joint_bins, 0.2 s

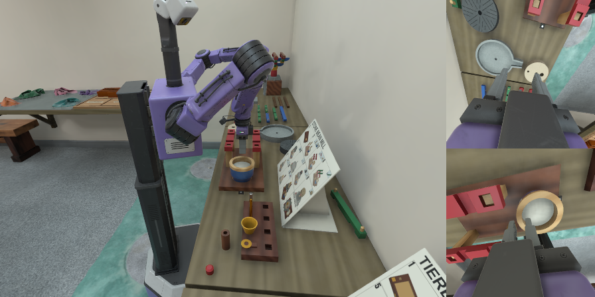R joints 138 20 51 133 -48 -59 121, 327 -59 923, 1 0 -100, -29 -96 0, 22. L joints 129 55 67 101 -28 -117 -23, 500 264 1082, 0 0 -100, -97 25 0, 54. Torso joints 725. Base. Camera 93 -964 1434, 14 87 -47, 98 -18 -4

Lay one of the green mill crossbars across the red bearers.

134 160 118 127 139 105 100 59 128 128 128 128 128 128 128 146 128 128 128 128
